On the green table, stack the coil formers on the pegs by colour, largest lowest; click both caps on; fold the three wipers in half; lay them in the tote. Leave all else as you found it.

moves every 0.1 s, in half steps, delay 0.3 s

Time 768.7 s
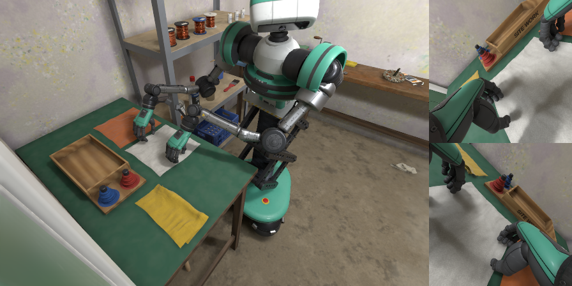C543 R417669442500600500454500411042t515518624i521575625m504576625r487576622l472578610e484646520 L456669412500600500574500567042t515481624i521425625m504425625r488424622l472423609e554637399

R500502500 L500502500
R500504500 L500504500
R500506500 L500506500
R500506500 L500506500
R500506500 L500506500
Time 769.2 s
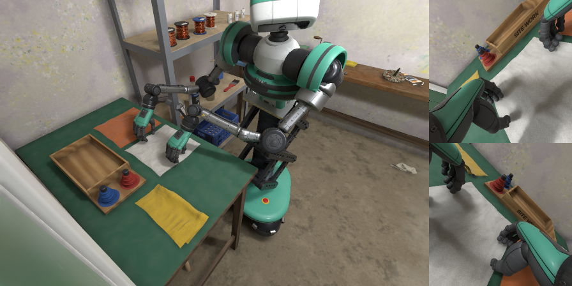C543 R417669442500600500454500411042t515518624i521575625m504576625r487576622l472578610e484646520 L456670412500600500574500567042t515481624i521425625m504425625r488424622l472423609e554637399

R502506501 L500506500
R502506501 L501506498
R500506500 L503506500
R500506500 L503508500
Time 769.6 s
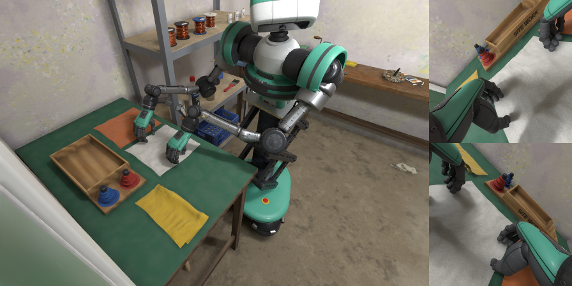C543 R417670442500600500454500411042t515518624i521575625m504576625r487576622l472578610e484646520 L456671412500600500574500567042t515481624i521425625m504425625r488424622l472423609e554638399

R500506500
hold
Lt499501501
Rm499499500
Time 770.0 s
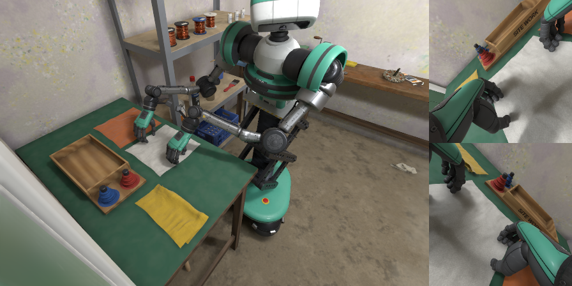C543 R417671442500600500454500411042t515518624i521575625m504576625r487576622l472578610e485646520 L456671412499600500574500567041t515481624i521425625m504424625r488424622l472423609e554638399

Rt501500500 Lt499502501
Lm499501500
hold
Rt501503500i500497500m500497500r500497500l500499500 Lt500499500i500502500m500503500r500503500l500502500
Rt501506500m501499500r500494500l500494500 L501508498t500495499m500501500r500506500l500505500
Rt501513498i500494499m501497499 L500506500t501488498i500505499m501503499
Rt502519496i500490498m500496499r500496500 Lt501482496i500507499m500505499l500503500
Rt501518496i499490498m500496499l500497500 Lt501483496i500507499l500502500
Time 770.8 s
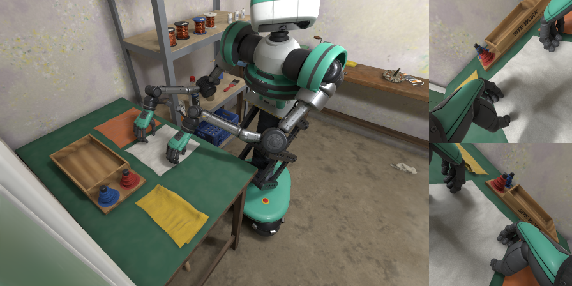C543 R417671442500600500454500411041t515518624i521575625m504574625r487574622l472577610e485646520 L456671412500600500574500567040t515480625i521426625m504425625r488426622l472424609e554638399

Ri499492499m500496500r500497500l500497500 Lt501488497i500506499m500506499r500502500l500503500
R502504501t500505499i500492499m500496500r500497500l500496500 Li500504499m500506499r500504500l500504500
Rt499486503i500502501m500501501r500502500l501502500 L503506500t499514504i500496502m500503501r500499500l500499500
R500500500500500500500t499485504m500502501 L500498500500500500500i500494502l500497500
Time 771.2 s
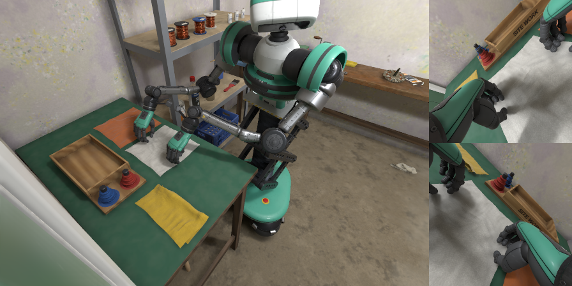C543 R417671441500600499454499411018t516536621i521569624m504570624r487569622l472571610e485646520 L456672412500600500574500567018t516463621i521433624m504427624r488430622l472428609e554638399

Ri500505501m500502501 Lt499513503
Lt499506501i500496501m500502501
Rt500496501i501503501m500501501 L500502500i500499500m500501500
Lt500503500m501500500
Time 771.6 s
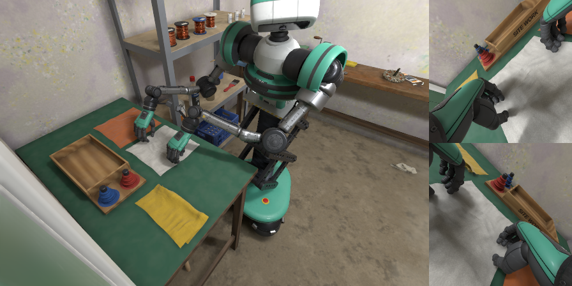C543 R417671441500600499454499411027t515527624i521569625m504570625r487570622l473572610e485646520 L456671412499600500574501567028t515473624i521431625m504430625r488430622l472428609e554638399

Rt500496501 Lt500503500m500499500
Ri500499500 Lt500502500i500501500m500500499l500501500
L500504500m500501500
R500504503t499497500m499500500 Li500502500
R500506503i500499500 L500506500t500502501
Ri500498500 Lm500499500
Rm501500500 Lm500499500
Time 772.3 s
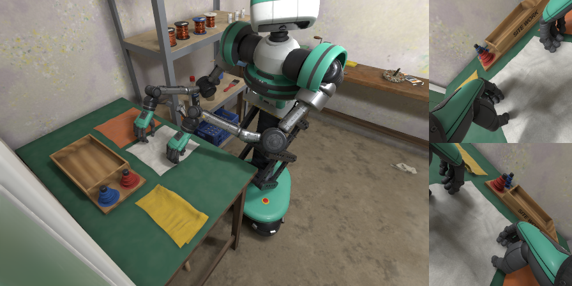C543 R417671441500600499454499411031t515525624i521571626m504570626r487570622l473572610e485646520 L456671412499600500574501567031t515476624i521430626m504431625r488430622l472428609e554638399

R499508502t500501500i500496499m501497500r500497500l500498500 Lt500498500i500503500m500502500r500503500l500502500
Rt500504500i500495499m501498500r500493500l500493500 Lt500495499i500503499r500507500l500507500
Rt501511498i499492498m500497499 Lt501488497i500506498m500504499r500507500
Rt501518496i499491498m500495498 Lt502482495i500509497m500505498
R500506500t501518495i500493498m500494498r500498500l500498500 L500506500
Ri500495499r500498500l500498500 L500506500i500504500m500505499r500501500l501501500
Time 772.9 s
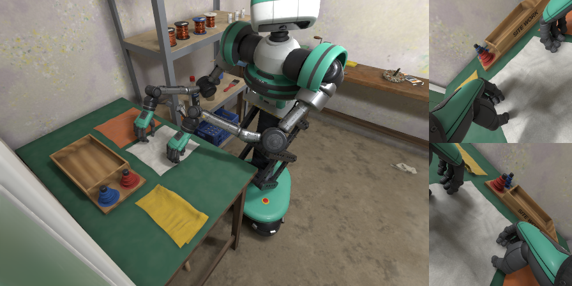C543 R417671441500600499454499411028t515525624i521567625m504569626r487566622l473568610e485646520 L456671412500600500574500567027t515474624i521433625m504431626r488434622l472433609e554638399

R501504498i500497500m500496500r500497500l500497500 Lr500502500l501502500
R500500500t500503500i500497500 L500500500t498512504i500493502m500498501r500499500l500499500
Rm500497500r500497500l500498500 Lt499505503i500497501m500500501r500501500l500501500
Rt500503499i500497499m500496499l500498500 Lt500497500i500502500m500503500
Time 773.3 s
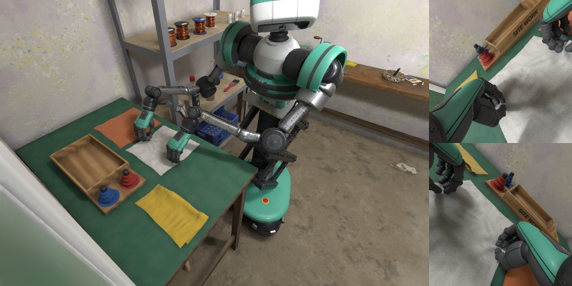C543 R417671441500600499454499411004t516542620i521558623m504564623r487562622l473564610e485646520 L455672412499600500574501567005t517458620i521441623m504434624r488438622l472436609e554638399

Rt500504499i500496499m500496499r500497500l500497500 Lt501488497i500505499
Rm500497500 Lt501490497i500506499m500504499r500502500l500502500
Rt500500501i500498500m500499501 Lt499513504i500494502m500501501r500496500l500496500
R502500501t499497501r500498500l500498500 Lt499516504i500493502r500496500l500496500
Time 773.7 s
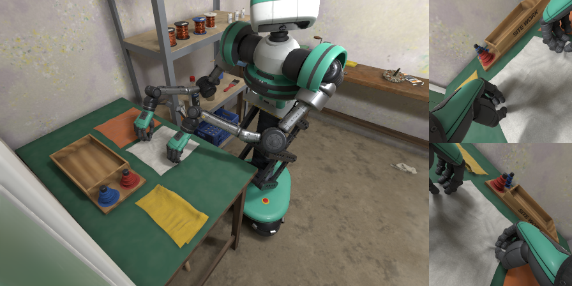C543 R417671441500600499454499411001t516543620i521557624m504560623r487559622l473561610e485646520 L455671412500600500574501567008t516460622i521440624m504435625r488439622l473437609e554638399

Rt499496502i500499501 Lt499513503
R500498500t499494502i500501501r500498500l500498500 L500498500t499506501i500496501
R500484500 L502486501i500496501e496488486
R500476500503500500500r500498500l500499500 L502478501t500504500e494482476
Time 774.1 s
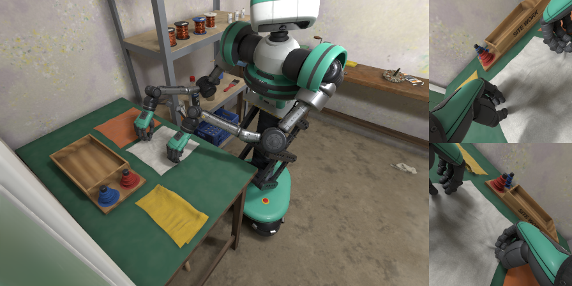C543 R417671441500600499454499411001t516542621i521557624m504559624r487556622l472558610e485646520 L455671412499600500574501567015t516467624i521438625m504435625r488436622l472434609e554638399

R500480500t500493502i500506501m500505501r500508500l501506499 L501480498500502500500t500501500i500500499
Rt500492501i500507500r500508499
R500498500i500505500r500509500l500507500 Lt500499500i500501500
Rm500502500l499506500
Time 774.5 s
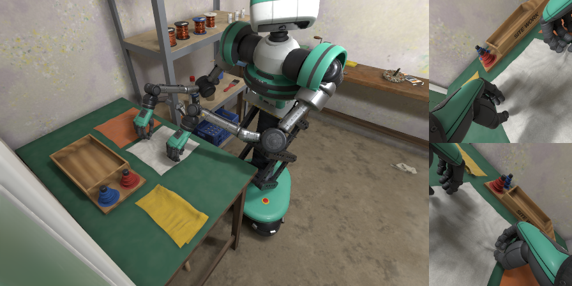C543 R417668442500600500454500411007t515537623i521558625m504559624r487555622l472557610e484646520 L456669412500600500574501567022t515472624i521434626m504436626r488435622l472433609e553636397

Rr500502500
Rt500496500i500505500m500505500r500505500l500506500 Lt500505500i500495500m500495500r500495500l500494500
Rt500490500i500510500m500510500r500510500l500510500 Lt500511500i500489500m500489500r500490500l500489500
Rt500485500i500515500m500514500r500511500l500514500 Lt500515500i500485500m500485500r500486500l501487500
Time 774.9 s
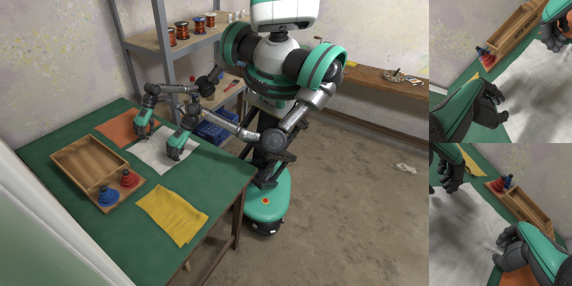C543 R417668442500600501454501411020t515529624i521564625m504564625r487565622l472566609e483645520 L456668412500600500575500566021t515471624i521435626m504436626r488435622l472433609e553635396

Rt500483500i500516500m500516500r500513500l500516500 Lt500517500i500484500m500484500r500484500l500484500
Rt500485500i500514500m500514500r500514500l501512500 Lt500514500i500487500m500486500r500487500l500489500
Rm500509500r500511500 Lr500491500
Ll500497499
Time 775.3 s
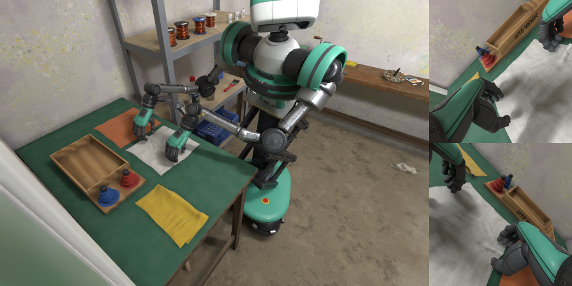C543 R417668442500600501454500411044t515517624i521577625m504577625r487575622l472579609e483645520 L456668412500600500575500566046t515484625i521422626m504422626r488423622l473420610e553635396

Rl500501500
Rr500501500
Rl499502500
Rl500501500
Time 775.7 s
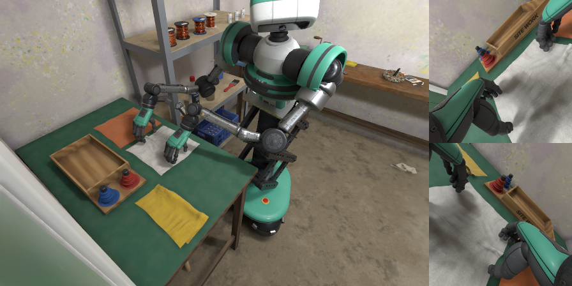C543 R417668442500600501454500411067t515505624i521588625m504588625r487588622l473589609e483645520 L456668412500600500575500566068t515495625i521412626m504411626r488411622l472411609e553635396

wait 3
R501506498 L502506501
R501512498 L502512504
R501512498 L502512504
hold
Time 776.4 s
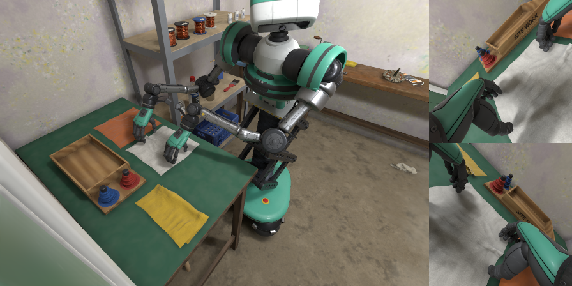C543 R417668442500600500454500411068t515505624i521588625m504588625r487589622l473590609e483645520 L456668412500600500575500566069t515495624i521412626m504411626r488411622l472409609e553635396

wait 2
R500502500 L500500500
R500504500 L500504500
R500506500 L500506500
R500506500 L501508498
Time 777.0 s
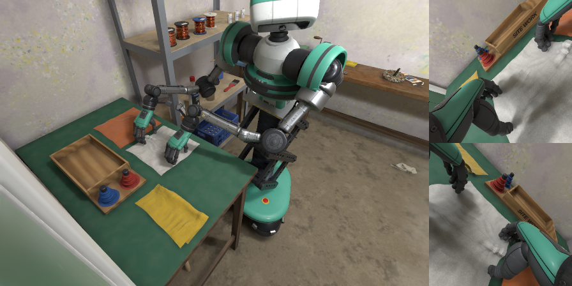C543 R417670441500600500454500411068t515505624i521588625m504588625r487589622l473590609e484646520 L456670413500600500575500566069t515495624i521412626m504411626r488411622l472409609e553636396

R500508500 L501508498
R502508501 L501508498
R502508501500500500500 L500510500
hold
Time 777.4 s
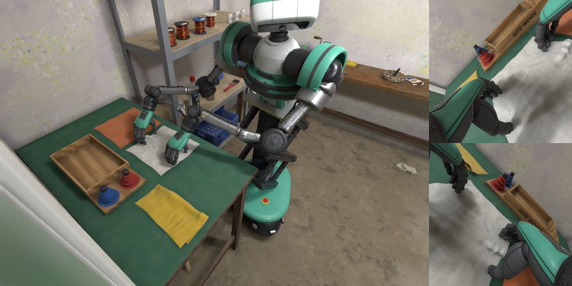C543 R417671441500600500454500411068t515505624i521588625m504588625r487589622l473590609e484646520 L456671413500600500575500566069t515495624i521412626m504411626r488411622l472409609e554636396

R500508500
R500510500 Lt500499500
Rt500504500i500498500r500495500l500495500 Li500499500r500503500l500503501
Rt500510500i500495500m500498500r500494500l500494500 Lt501488500i500504500m500503500r500505500l500505501
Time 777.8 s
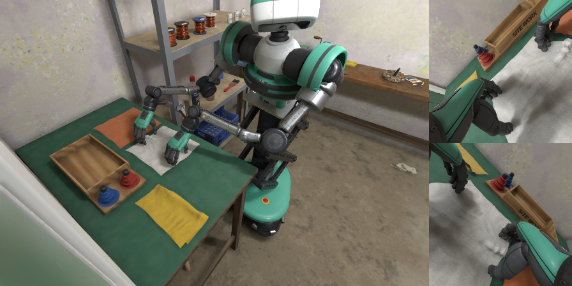C543 R417671441499600500454499411068t515505624i521588625m504588625r487589622l473590609e485646520 L456671413499600500575501566069t515495624i521412626m504411625r488411622l472409609e554636397

R500508500t501516500i500493500m500496500 L501508498t501477498i500511499m500507499
Rt501516500i500493500r500497500l500498500 Lt502469496i500515499m500509499
Rt501523498i500490500m500492500r500497500l500498500 Lt503464493i500517498m500512499r500504500l500504499
Rt501521497i500490499m500493499r500496500l500497500 Lt502478495m500511499r500509500l500509499
Rt502522496i499488499m500492500r500495500l500495500 L500508500t500494499i500509499m500507500l500507500
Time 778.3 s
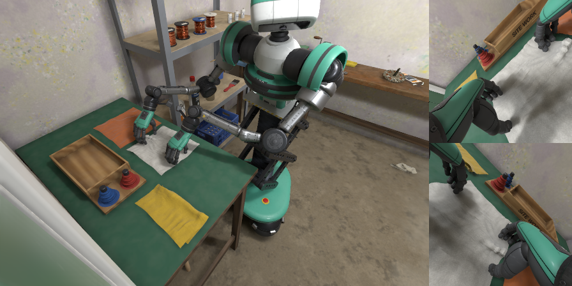C543 R418671441499600500454500411061t515510624i521584625m504587625r487583622l473584609e485646520 L456671413500600500575500566055t515487624i521419625m504415625r488416622l472414610e554636397

Rt501510498m500493500r500493500l500493500 Lt499512503i500501500m500500501r500502500l500501500
Rt500500501m500494500r500493500l500493500 Lt498524505i500494501m500494501r500496500l500495500
Rt499479503i500505500m500503501r500505500l500505500 Lt499525504i500491501m500493501r500495500l500494500
R500500500500500500500i501507500m500507501l500508500 L500500500500500500500i500491501m500493501
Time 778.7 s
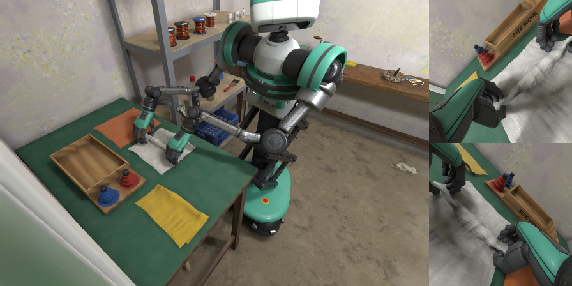C543 R417671440499600499454499411030t516533621i521577625m504578625r487578622l473580609e484646520 L455672412499600500575501566019t517461620i521428624m504426624r488424622l472422609e554636397

R498500499t499484501i501507500m500508501 Lt500515501i500492500m500494500
Rt499488501i500503501 Lt500513501m500497500
Rt499491500i500499500m500503500 Lt500511500i500501500m501500500
Rt499492500 Lm500502500
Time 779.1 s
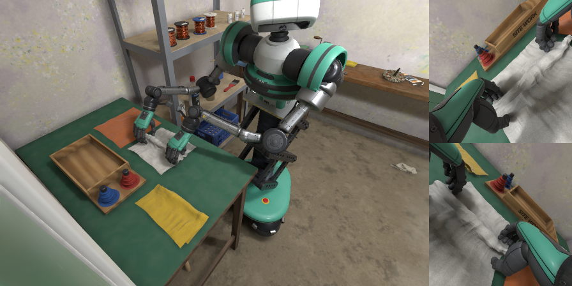C543 R417671441499600499454499411047t516518624i521581625m504580625r487580622l473583609e485646520 L456671412499600499575501566048t515482624i521419626m504419625r488419622l472416609e554636397

Lt500507500
hold
Rm501500500
Rt500499500 Lt500499500i500501500r500502500l500503500
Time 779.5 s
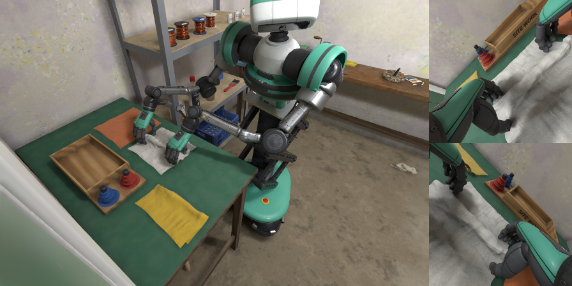C543 R417671440499600499454499411057t515510624i521581625m504583625r487581622l473583609e484646520 L456671412499600500575501566056t515490624i521418625m504418625r488419622l472416609e554636397

Rm500499500 Lt500493500i500503500m500501500r500505500l500506500
Rt500500501 Lt501488500i500506500m500503500
R500502500t500501501 L500504500t501490500i500504500l500503500
R500504500m500498500 Lt501493500r500503499l500503500
Rt500501500 Li500501500m500502500r500504499l500504500
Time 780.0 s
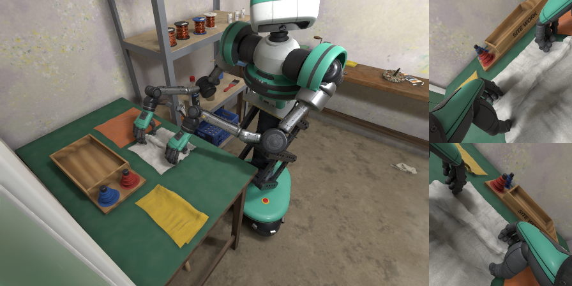C543 R417671441499600499454499411058t515509624i521581625m504583625r487581622l473583609e484646520 L456671412499600500575501566055t515489624i521420625m504419625r488421622l472419609e554636397

Lt501496500
R500506500t500501500 L498506499r500502500
Lm500501500r500502500l501502500
Rt501502500 Lt501497500
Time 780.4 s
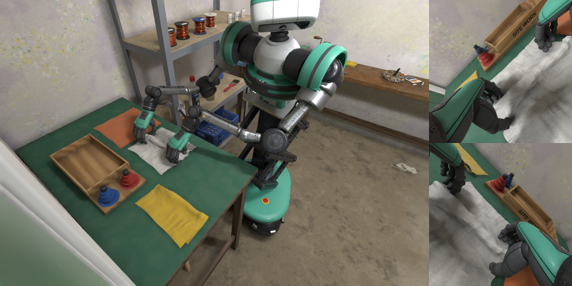C543 R417671441499600499454499411056t515511625i521581625m504581625r487581622l473583609e484646520 L456671413499600500575501566048t515485625i521424626m504422625r488426621l472424609e554636397

Ri500497500m500497500r500497500l500497500
Rt501503500i500498500m500499500r500495500l500495500 Lr500498500l500498500
Rt501510499i500495500m500497500r500495500l500495500 L498504499t501498500i500498500m500499500r500495501l500495500
R498504499t501517498i500492499m500496499r500496500l500496500 Lt501499500m500498500r500493500l500493500
Rt501520497i500492499m500495499r500497500 Lt501496500i500501500m500502500r500498500l500498500
Rt501518497i500492499m500493499r500496500l500496500 L498506499t501492499i500504499m500502500r500505500l500505500
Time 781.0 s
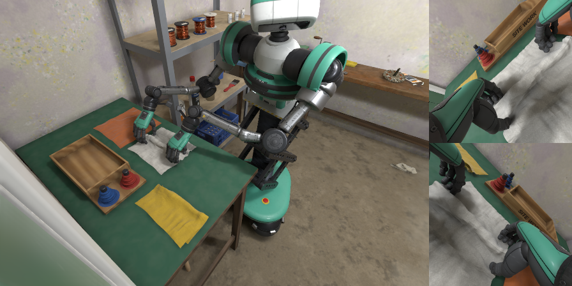C543 R417671441499600500454499411054t515511625i521579625m504580625r487579622l473580609e484646520 L456671413499600500575501566047t514486625i521424626m504424625r488428621l473427609e554636397

R498504499t501513498i500493500m500493500r500494500l500494500 Lt502485498i500508499m500503500
Rt500504500i500495500r500494500l500494500 Lt502479496i500509498m500504499
R500504500t499486503i500507501m500502501r500504500l500504500 L498504496t502481497m500504499r500502500l500502500
Ri500509501 Lt501491499i500504500m500504500r500504500l500504500
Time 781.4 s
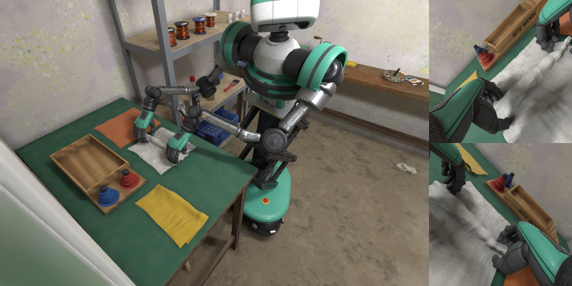C543 R417671441499600499454499411029t515529622i521570624m504576624r487574622l473576609e484646520 L456671413499600500575501566046t514486625i521425625m504424625r488425622l473423609e554636397

R500500500i500510501m500505501 L500500500500500500500t500499501r500505500l500505500
Rt500488502i500507501 Li500502500m500504500l500504500
Rt500490501m500503501 Lt500498500i500503500m500505500r500504500l500504500
Rt500491500i500499500m499500500 Li500503500r500503500l500503500
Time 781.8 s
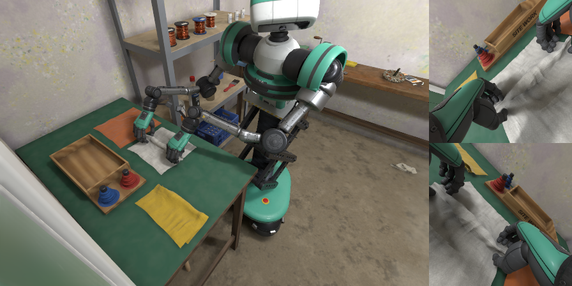C543 R417671440499600499454499411030t515528623i521572625m504573625r487574622l472576609e485646520 L455672412499600500575501566021t516466622i521434624m504428624r488430622l473428609e554636397

Rt500491500i500497499m500499499 Lt500497499i500503500m500504499r500503500l500503500
Lt500499500m500504500r500503500l500503500
Ri500498500m500499500 Lt499502501i500500501
Lt499504502i500499501
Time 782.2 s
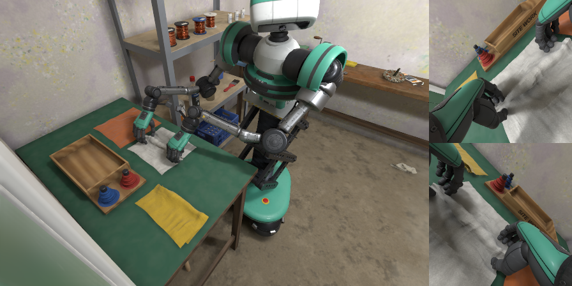C543 R417671440499600499454499411043t515519624i521578626m504576626r487576622l472577609e484646519 L456671412499600500575501566017t516466622i521437624m504431625r488436622l472434609e554636397

Rt500496500 Lr500502500l500502500
Rt500497501 Lm500502500r500502500l500502500
R499504502t500498501 Lm500503500r500502500l500502500
L502504501t500503501
Rt500499500 Lr500501500l500501500
Rt499499500 Lt500503500i500499500m500501499r500499500l500499500
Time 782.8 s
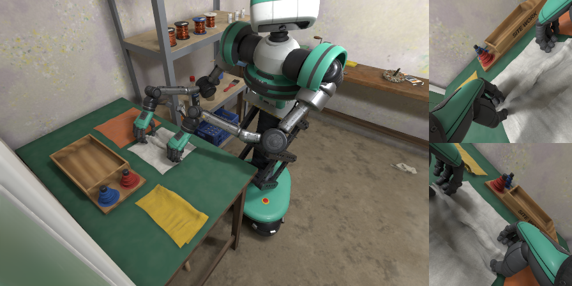C543 R417671440499600499454499411043t515516625i521575626m504575625r487576622l472577609e484646519 L456671413499600500575501566017t515467624i521437625m504434625r488441622l472439609e554636397

Lt500507501i500496501m500498500r500493500l500493500
Rt499500500 Lt500510501i500493500m500495500r500491500l499489500
Lt500510501i500492500m500495500r500490500l501491500
Rt499501500 Lt499510501i500492500m500495500r500493500l501494500
Lt499510501i500496500
Lt499510501
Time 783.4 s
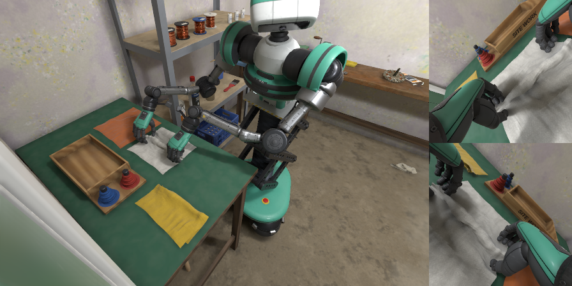C543 R417671440499600499454499411043t515517625i521575626m504575625r487576622l472577609e484646519 L456671413499600500575501566021t516470624i521435625m504433625r488435622l472433610e554636397

L499506502t500510501m500498500
Rt499502500 Lt500510501i500500501m500499500
Lt500510501
R500504500 L502504501t500504501r500503500l500502500
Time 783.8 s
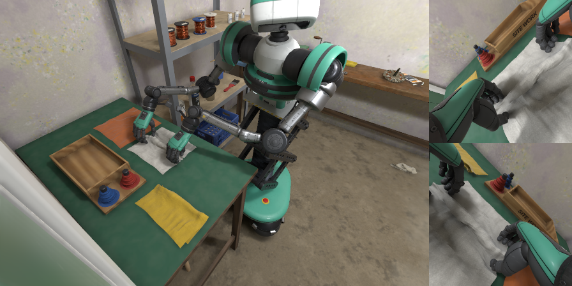C543 R417671440499600499454499411043t515517625i521575626m504575625r487576622l472577609e484646519 L456671413499600500575501566032t515475624i521428625m504428625r488428622l473427610e554636397

Rt499503500 Lt501495500i500502499m500501500r500504500l500504500
Lt501489499i500504499m500502500
L500506500r500502500
Lt501492499m500502500r500502500l500501500
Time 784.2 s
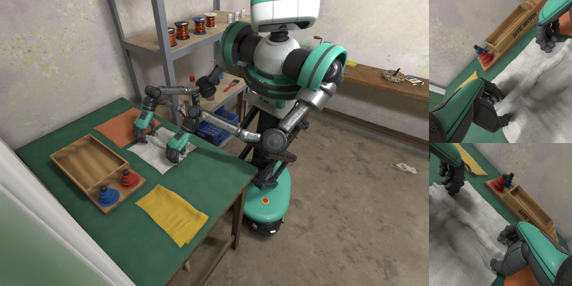C543 R417671440499600499454499411042t515517625i521575626m504575625r487576622l472577609e484646519 L456671413499600500575501566035t515478624i521428626m504427625r488430622l473428610e554636397

Lt501495499r500502500l500502500
Rt499502500 Lt501497499r500502500
R498506499 Lt501497500i500499500r500502500l500502500
L497504497t501498500
Lt501498500
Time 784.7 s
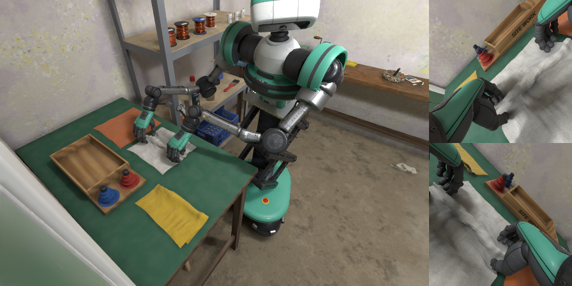C543 R417671441499600499454499411041t515518625i521575626m504575625r487576622l472577609e484646519 L456671413499600500575501566028t514474624i521432625m504430625r488434622l473432610e554636397

Rt499503499
R497504500 Lt501499500
Li500499500
R498504499
hold
hold
Rt500503500
R498506499
hold
hold
R498504499m501501500
Lt501499500
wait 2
